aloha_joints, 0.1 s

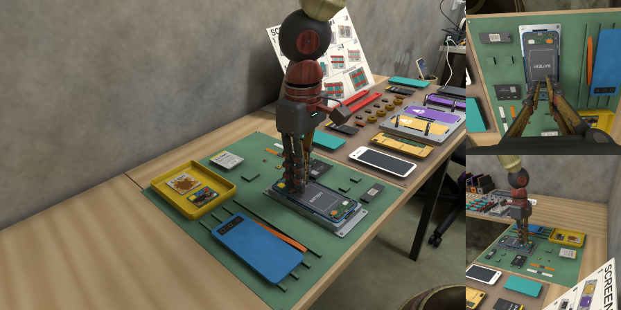R joints -17 33 38 85 0 23 44, 565 164 48, 1 0 -100, 46 89 0, 15. Torso joints 340. Camera 479 691 437, 34 -78 -52, -93 -35 -9
[-0.296, 0.572, 0.668, 1.482, 0.004, 0.406, 0.774, 0.12, 0.340]

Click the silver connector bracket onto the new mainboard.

[-0.289, 0.575, 0.668, 1.472, 0.069, 0.390, 0.709, 0.12, 0.340]
